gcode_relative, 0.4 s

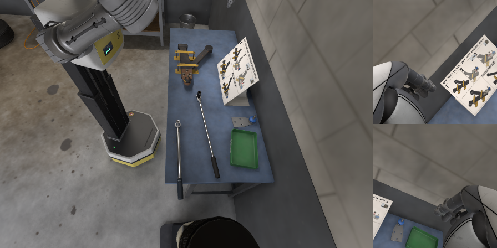R 567 81 705, 0 0 -100, 100 0 0, 104, tips 9 -10 133, 25 112 135, 7 113 135, -11 113 131. L 398 564 612, 0 0 -100, -100 0 0, 104, tips 9 10 133, 25 -112 135, 7 -113 135, -11 -113 131. Base. Camera 646 -645 1025, -8 49 -87, 96 27 7

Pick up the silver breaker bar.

T1 G91 G1 X0.1 Y0.5 Z0.0
T2 G91 G1 X0.0 Y0.6 Z-0.2
M100 (base) 3.3 -43.8 0.0
